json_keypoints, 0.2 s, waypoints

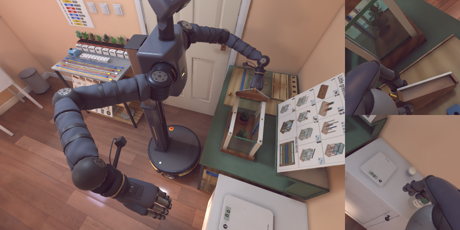R 161 -620 358, 0 0 -100, 100 0 0, 96, tips 15 -12 123, 21 106 124, 4 106 125, -13 107 122, -28 104 102. L 541 217 64, 0 0 -100, 11 99 0, 13, tips 15 -32 124, 24 -60 125, 7 -61 126, -10 -41 61, -21 -40 55. Base. Camera 299 -697 913, -22 57 -79, 96 27 -8
{"right": {"points": [160.8, -620.4, 478.2, 102.6, -620.6, 358.3, 218.6, -620.3, 358.0], "thumb": [15.0, -12.1, 123.0], "index": [21.1, 105.7, 124.2], "middle": [4.0, 106.4, 125.3], "ring": [-12.5, 106.7, 121.6], "little": [-28.2, 104.4, 102.2]}, "left": {"points": [540.9, 217.4, 183.9, 542.9, 233.8, 63.9, 539.3, 200.5, 63.9], "thumb": [15.1, -32.0, 123.8], "index": [23.9, -60.3, 125.3], "middle": [6.8, -60.6, 125.6], "ring": [-9.8, -40.6, 60.5], "little": [-21.0, -39.7, 54.9]}, "base": [0.0, 0.0, 0.000]}

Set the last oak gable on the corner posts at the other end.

{"right": {"thumb": [14.9, -12.0, 123.1], "index": [21.1, 105.6, 124.3], "ring": [-12.6, 106.7, 121.6]}, "left": {"points": [540.9, 217.3, 188.0, 542.2, 227.3, 68.0, 540.0, 207.0, 68.1], "thumb": [16.4, -45.2, 119.6], "index": [23.0, -54.5, 123.1], "middle": [6.0, -54.6, 122.2], "ring": [-9.8, -41.1, 57.8], "little": [-20.7, -39.6, 53.9]}}
